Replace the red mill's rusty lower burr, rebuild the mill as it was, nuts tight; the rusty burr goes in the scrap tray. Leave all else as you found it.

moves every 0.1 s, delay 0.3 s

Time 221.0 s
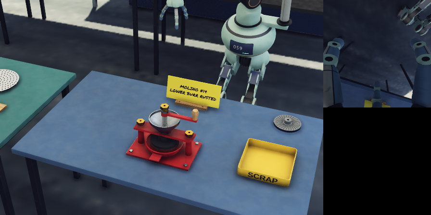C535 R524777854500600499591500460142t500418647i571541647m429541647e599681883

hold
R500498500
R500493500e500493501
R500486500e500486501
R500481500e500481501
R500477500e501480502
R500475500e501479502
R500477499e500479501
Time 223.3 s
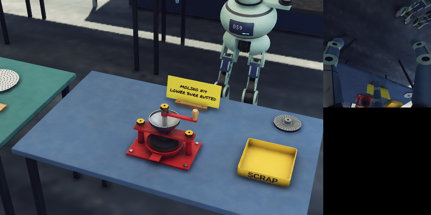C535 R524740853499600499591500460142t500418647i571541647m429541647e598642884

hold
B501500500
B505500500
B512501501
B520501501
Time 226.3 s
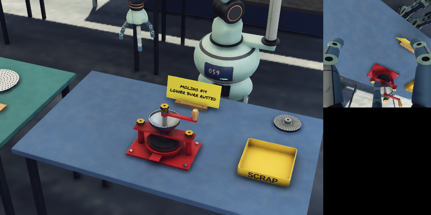C535 R479740720500600500593500464142t500418647i571541647m429541647e551642755

hold
hold
hold
hold
hold
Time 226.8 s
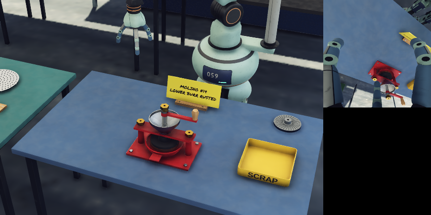C535 R476740714500600500593500464142t500418647i571541647m429541647e548642747

hold
hold
R503501493500504500500t500504500i496498500m504498500
R506501483500511500500t500512500i490494500m510494500
R510502470500522500500i490494500m510494500
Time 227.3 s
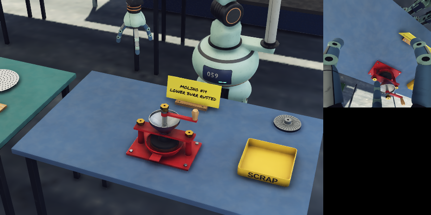C535 R477740714500600500593500464142t500418647i571541647m429541647e548642747

R514504461500531500500t500510499i491495499m509495499
R516504458500538500500t500507500i491495500m509495500
R515503458500543500500t500506500i490495500m510495500
R514504460500545500500t500505500i490494500m510494500
R514504461500547501500t500506500i490494500m510494500
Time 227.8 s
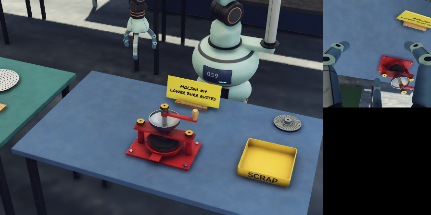C535 R482742700500600500573500432120t500431647i559534647m441534647e548643743

R514504463499548501500t500507500i490494500m510494500
R513503464499548500500t500508500i490494500m510494500
R512503465499547500500t500508500i490494500m510494500
R512503465499547500500t500509500i490494500m510494500
R513503464499548500500t500509500i490494500m510494500
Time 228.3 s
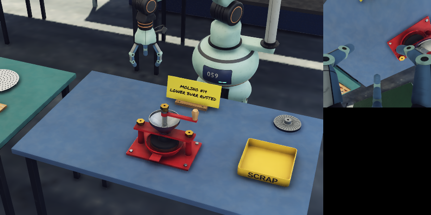C535 R490743679499600501496501400092t500441647i544526647m456526647e548646734

R513503464499548500500t500509500i489494500m511494500
R513504463500548500500t500512500i495497500m505497500
R513504462500547500500t500512500i495497500m505497500
R514504460499546501500t500512500i497498500m503498500
R515504460499544501500t500503499i494497498m506497498
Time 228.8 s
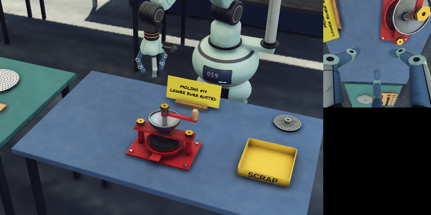C535 R497745659500600500420500441061t500454647i530517647m470517647e547652724

R515504459499540500500t500512496i482490493m518490493
R515504459499536500500t500505499i494497498m506497498
R511503468500526500500t500514496i486492494m514492494
R508502478500516500500t500498502i506503503m494503503
R504501490499507500500i510505504m490505504
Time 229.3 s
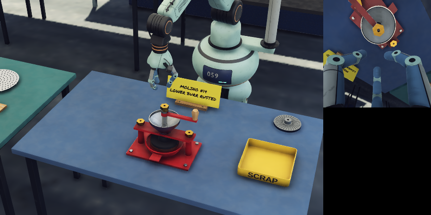C535 R505747637500600500402500517033t500470645i519511644m481511644e547662711

hold
Ri507504502m493504502
hold
R500501500
R500506499
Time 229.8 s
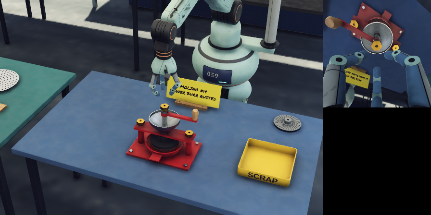C535 R508748629500600500407500538041t500470646i525514647m475514647e547668704

R500513498
R501521496500499500500
R502526495
R502526496500499501500
R501524497
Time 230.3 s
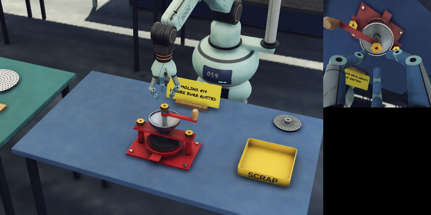C535 R508752629500600500407500538044t500470646i526515647m474515647e547669704

R501518498500499500500
R501513499
R500506499
hold
hold
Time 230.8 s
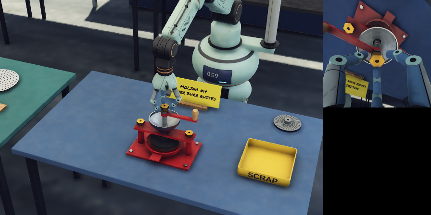C535 R508764627500600500407500536044t500470646i526515647m474515647e546674700

hold
Rt500511500i489494500m511494500
R500499500
Rt500511500
Rt500505497i493496496m507496496
Rt500514492i482490488m518489488
Rt500523487i472484479m528483479
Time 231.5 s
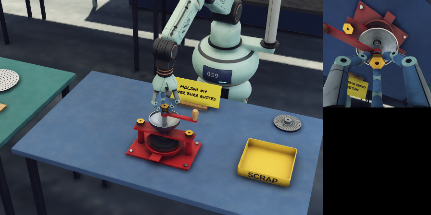C535 R509765627500600500407500536029t500477647i519511648m480511648e546675700

R500499500500497500500t500524487i471483479m529483479
R500498500500492500500m529484480
R500498500500479500500
R500498500499463500500i472483481
R500498500500453500500t500520490i476484484m528488483
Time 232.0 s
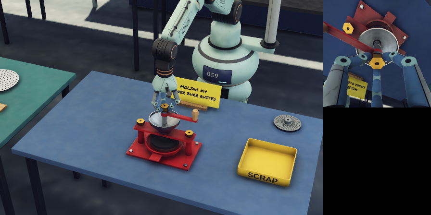C535 R508765627500600500405500533026t500478646i518510646m481509646e546675700

R500498500500450500500t500515493i482486489m523492488
R500498500500449499500
R500498500500449499500t500518491i479484486m526491485
R500498500500449500500t500521489i476483483m528489483
R500498500500450500500t500523487i473482480m531487480
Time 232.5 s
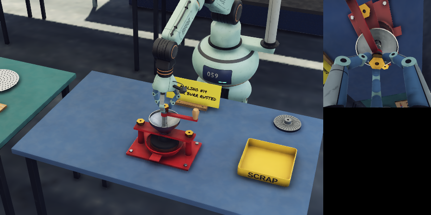C535 R508765627500600500409500459026t500478646i517511646m481508646e546674700

R500498500500449500500
R500498500500449500500t500523488i473481480
R500498500500449500500
R500498500500449500500t500520490i476483483m528489483
R500498500501449500500t500519490i477483484m526490484
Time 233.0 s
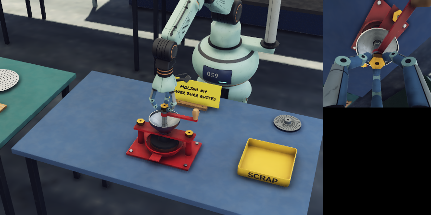C535 R508765627500600500480500402026t500479645i518511646m482509646e546674700

R500498500501449500500t500522489i474482482m529489482
R500498500500450499500t500523488i473481480m530488480
R500498500500450499500
R500498500500449500500
R500498500500449500500
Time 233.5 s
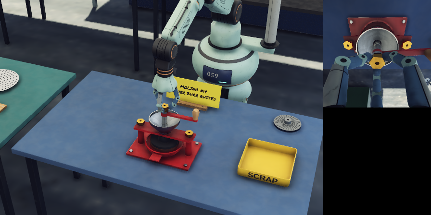C535 R508765627500600500569500427026t500479645i518510646m482509646e546674700

R500498500500450500500
R500498500500450500500
R500498501500460500500
R500498501500480500500
hold
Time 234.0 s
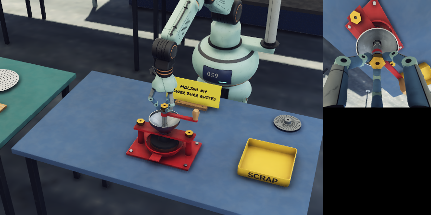C535 R508765627500600500599500513026t500479645i519511646m482510646e546675700

hold
R500498500500502500500t500517492i478485486m523490487
R500498500500506500500t500506498i492494497m508496497
R500498501500515500500t500499500i501500500m499500500
R500498501500525500500t500497500i502502500m497501500
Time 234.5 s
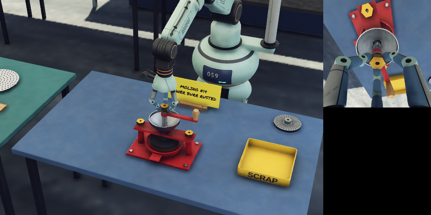C535 R508765627500600500592500539026t500479645i519510646m482510646e546675700

R500499501500537500500t500496499i503503499m496502499
R500500500500547501500t500493500i505505500m493503500
R500500500500551501500t500495501i505504500m493504500
R500500500500552500500m496502501
R500500500500553500500i502501500
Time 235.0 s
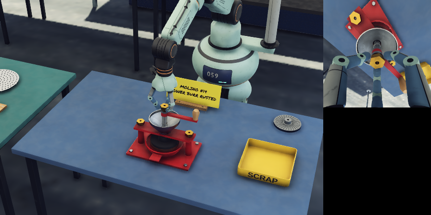C535 R508764627500600500600500493034t500475645i522512646m479512646e546674700

R500501500500553500500
R500500500500553500500t500499500
R500500500500552500500
R500500500500552501500
R500500500500553501500
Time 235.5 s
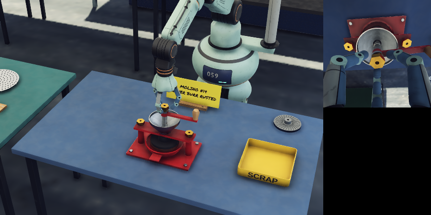C535 R508764627500600500549500413044t500471647i526515646m474515647e546674700

R500500500500553500500
R500500500500553500500
R500500500500553500500
R500500500499553501500
R500500500500553501500
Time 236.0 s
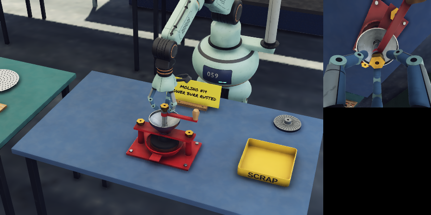C535 R508764627500600500454500411045t500470647i526515646m474515647e546674700

R500499500500553500500
R500500500500553500500
R500500500500552500500
R500500500500553500500
R500500500500553501500
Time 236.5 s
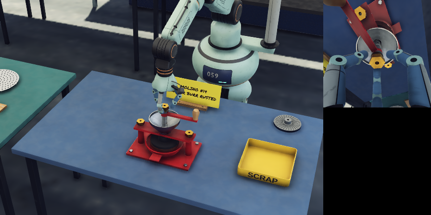C535 R508764627500600500400500491045t500470647i526515646m474515647e546674700

R500500500500552501500
R500500499500552501500
R500500500500552500500
R500500500499553500500
R500499500500554501500
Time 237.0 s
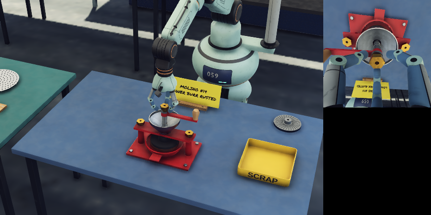C535 R508764627500600500438500578045t500470647i526515646m474515647e546674700

R500500500500549501500
R500500500500530500500
R500500500
R500500500500502500500
hold
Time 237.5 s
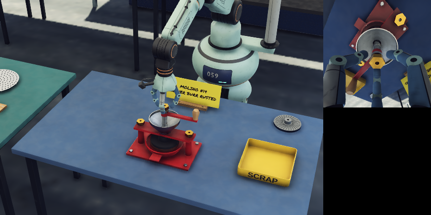C535 R508764627500600500525500597045t500470647i526515646m474515647e546674700

hold
R500500500500497500500t500506500i495497500m505497500
R500500500500494500500t500512500i490494500m511494500
R500500500500486500500t500512500i490494500
R500500500500475500500t500502499i498498499m503499499
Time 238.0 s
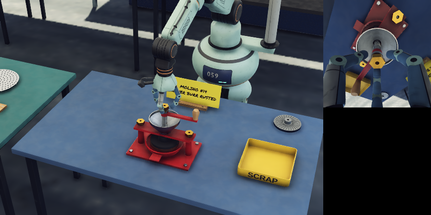C535 R508764627500600500529500596044t500470647i526515646m474515647e546674700

R500500500500462500500t500503498i495497497m507497496
R500500500500451500500t500506495i491494494m512495493
R500500500500447500500t500508496i490493494m512494494
R500500500500446499500i491492495
R500499500500446499500t500509497i490492495m512494495
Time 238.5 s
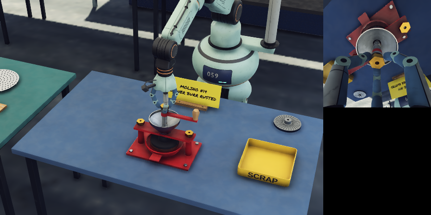C535 R508764627500600500482500598029t500478646i519513646m480511646e546674700

R500499500500447500500t500510496i488491494m513493494
R500499500500446500500t500511496i488490494m514493493
R501499500500446500500
R500499500500446500500
R500499500500446500500
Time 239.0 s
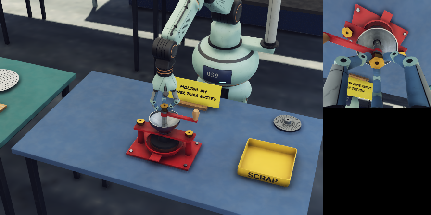C535 R508764627500600500407500538028t500478646i519512645m481510646e546674700

R500499500500446499500
R500499500501446499500
R500499500500446500500
R500499500500445500500
R500499500500446500500
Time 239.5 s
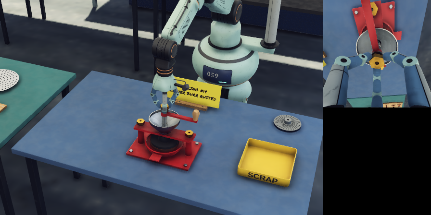C535 R508764627500600500419500442027t500478646i519511646m481510646e546674700

R500499500500446500500
R500499500500446500500
R500499500500446500500
R500499500500445500500
R500499500500446500500
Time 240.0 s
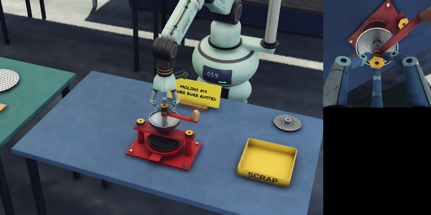C535 R508764627500600500507500400027t500478646i519511646m482510646e546674700

R500499500500446500500t500511495i488490493m513492494
R500499500500446500500
R500499500500447500500
R500499500501446500500
R500499500501445500500
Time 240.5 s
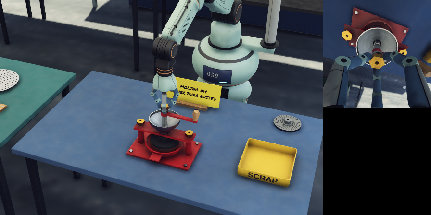C535 R509764627500600500589500454027t500478646i519511646m482510646e546674700

R500499500500445500500
R500499500500446499500
R500499500500450499500
R500499500500468500500
R500499500500488500500
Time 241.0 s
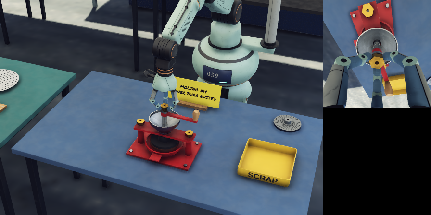C535 R509764627500600500587500550027t500478646i519511646m482510646e546674700

Rt500509496i490491495m510493495
Rt500507497i493492496m507494496
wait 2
R499500499500502500500t500504498i496496498m504497498
R499500500500505500500t500501500i499500500m501500500
R499499500500514500500t500498500i502501500m498501500
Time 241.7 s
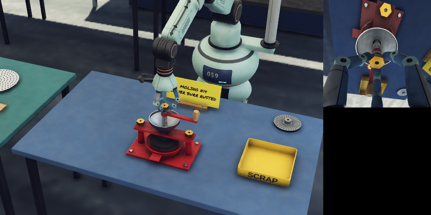C535 R509764627500600500561500579028t500478646i520511646m481510646e546674700

R499500500500525500500t500496500i503502500m496501500
R500500500500538501500t500494500i505503500m494502500
R500500500500548501500m494502500
R500500500500552500500
R500500500500554500500t500498500i501501500
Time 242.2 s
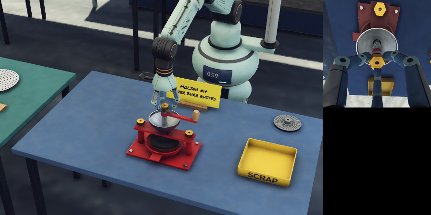C535 R508764627500600500577500564033t500476646i521512646m479513646e546674700

R500500500500554500500i501501500m500501500
R500500500500555501500
R500500500500554501500
R500500500500553500500
R500500500500553500500
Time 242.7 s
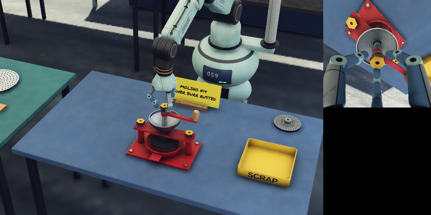C535 R508764627500600500596500474043t500471646i526514646m474515646e546674700

R500500500500554500500
R500500500500553500500
R500500500500554500500
R500500500500554501500
R500500500500554501500
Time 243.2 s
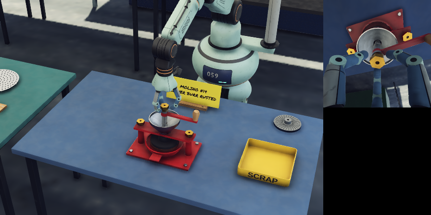C535 R508764627500600500529500404044t500470646i526515646m474515646e546674700

R500500500500554500500
R500500500499554500500
R500500500500554501500
R500500500500554500500
R500500500500553500500
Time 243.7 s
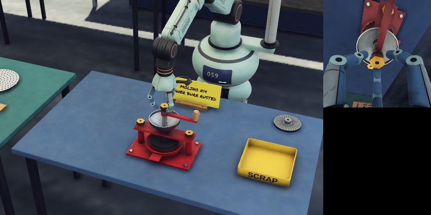C535 R508764627500600500434500425044t500470646i526515646m474515646e546674700

R500500500500553501500
R500500500500553501500
R500500500499554500500
R500500500499554500500
R500500500500554500500
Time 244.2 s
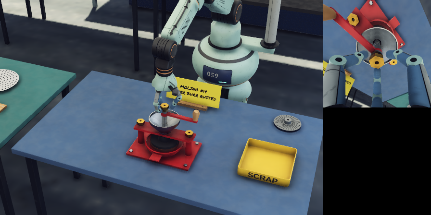C535 R508764627500600500401500517044t500470646i526515646m474515646e546674700

R500500500500554500500
R500500500500554501500
R500500500500554501500
R500500500500550500500
R500500500500531500500
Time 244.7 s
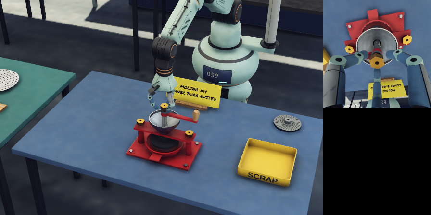C535 R508764627500600500462501592044t500470646i526515646m474515646e546674700

R500500500500511500500
hold
hold
R500500500501498500500t500505500i495498500m505497500
R500500500501494500500t500511500i490495500m510494500
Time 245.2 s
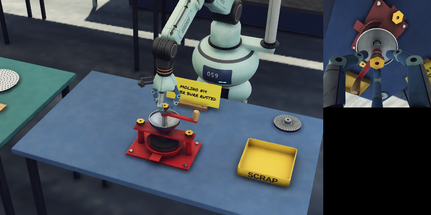C535 R508764627500600500529500596044t500470646i526515646m474515646e546674700

R500500500500485500500i490495500m510494500
R500500500500475500500t500501500i498499499m502498499
R500500500500462500500t500503498i496497497m507496496
R500500500500452499500t500507496i492494495m512495494
R500499500500448499500t500508496i490493495m512495494
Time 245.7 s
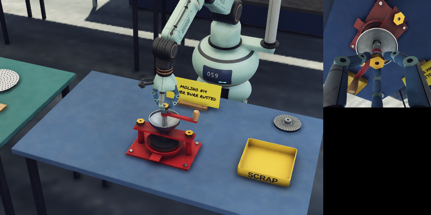C535 R508764627500600500519500598030t500477647i519512647m480512647e546674700

R500499499500446500500t500509496i489492494m512495494
R500499499500446500500t500510496i488491494m513494494
R500499500500446499500t500510496i488490494m514493493
R500499500500446499500
R500499500500446499500
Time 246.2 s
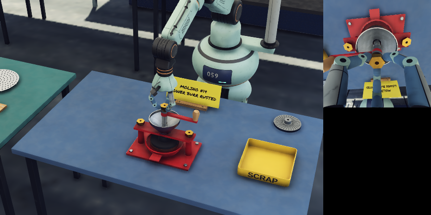C535 R508764627500600500437499578028t500478645i518512645m481511646e546674700

R500499500500447499500
R500499500500445500500
R500499500500445500500
R501499500500446499500
R500499500500446499500
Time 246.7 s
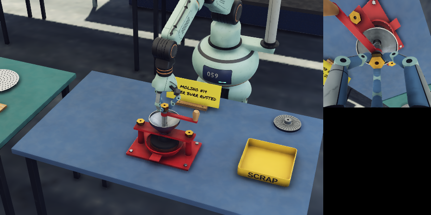C535 R508764627500600500401500488027t500478645i518511645m481510645e546674700

R500499500500446500500i489490494m514494494
R500499501500447500500
R500499501500446500500
R500499500501445500500
R500499501501445500500
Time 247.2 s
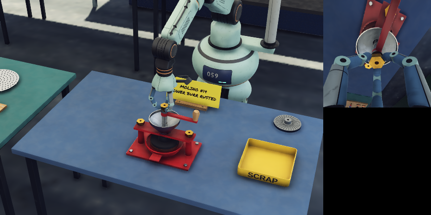C535 R508764627500600500458500409027t500478646i518511645m482510645e546674700

R500499501500446499500
R500499501500445499500
R500499501500446500500
R500499501500446500500
R500499501500446500500
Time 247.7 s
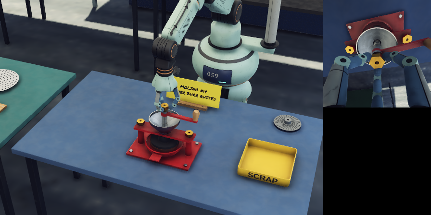C535 R508764627500600500555500416027t500478646i519511646m482511646e546674700

R499499501500446500500
R499499500500446500500i488490493m512492493
R499499500500446500500
R499499500500446500500
R499499500500450500500
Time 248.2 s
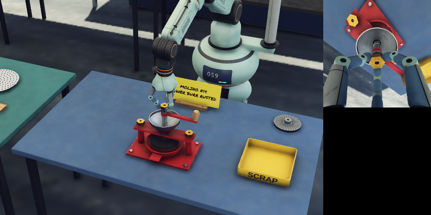C535 R509764627500600500600500502027t500478646i519511646m482511646e546674700

R499499500500468500500
R499499500500488500500
hold
hold
R499499500499502500500t500508497i492492496m510495496
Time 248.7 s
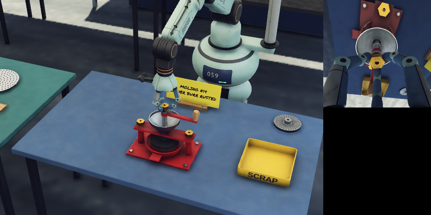C535 R509764627500600501563500578027t500478646i519511645m482510645e546674700

R499499500499506500500t500503499i497497499m503498499
R499499500500515500500t500499500i501501500m499500500
R499499500500526500500t500497500i502502500m497501500
R499500500500538501500t500495500i504503500m496502500
R500500500500549501500
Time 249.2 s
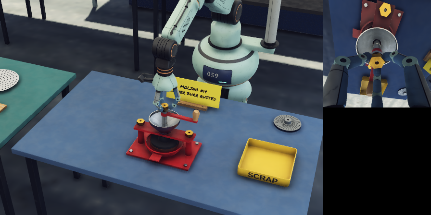C535 R509764627500600500564500577028t500478646i519511646m482511646e546674700

R500500499500553500500m498500499
R500500499500554500500t500498500i502501500m497501500
R500501500500554500500i502501500
R500500500500554500500t500498501
R500499500500553500500i502501501m498501501
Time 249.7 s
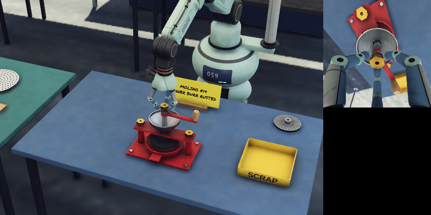C535 R508764627500600500599500513038t500473646i523514646m477513646e546674700

R500500500500554501500
R500500500500553501500
R500500500500554500500
R500500500500555500500
R500500500500554500500
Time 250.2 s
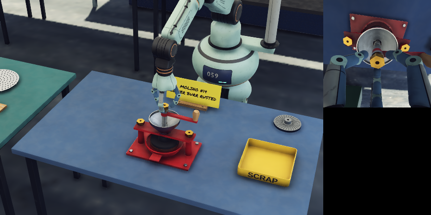C535 R508764627500600500564500423043t500470647i525515647m475515647e546674700

R500500500500553500500
R500500500500553500500
R500500500500554501500
R500500500500554501500
R500500500500554500500
